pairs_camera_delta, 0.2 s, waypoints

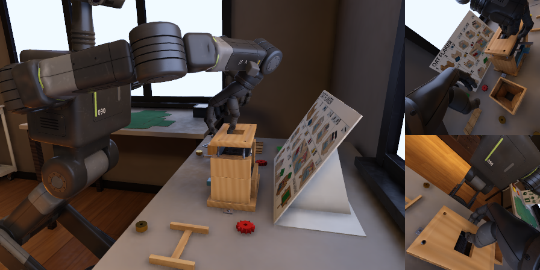R 57 -11 743, 4 96 27, -96 -3 26, 22, tips 15 30 124, 23 66 125, 6 67 125, -10 42 56, -22 42 51. L 124 -118 962, 2 96 28, -68 -19 71, 26, tips 15 -26 124, 24 -67 125, 6 -67 125, -10 -40 66, -22 -39 59. Base. Camera 377, -2 -96 -28

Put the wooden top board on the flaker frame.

R: position x=-1 y=+5 z=+0 rotation rx=-0.2 ry=+0.1 rz=-0.1 grip=-14 thumb thumb_x=+2 thumb_y=+23 thumb_z=-9 index index_x=-2 index_y=-13 index_z=-4 middle middle_x=+0 middle_y=-11 middle_z=-4 ring ring_x=+0 ring_y=-1 ring_z=+1 little little_x=+0 little_y=+0 little_z=+0 | L: position x=+0 y=+0 z=+0 rotation rx=-0.3 ry=-0.1 rz=+0.0 grip=+1 thumb thumb_x=+0 thumb_y=+0 thumb_z=+0 index index_x=+0 index_y=+1 index_z=+0 middle middle_x=+0 middle_y=+0 middle_z=+0 ring ring_x=+0 ring_y=+0 ring_z=+0 little little_x=+0 little_y=+0 little_z=+0 | base forward=+0 left=+0 turn_left=+0.0
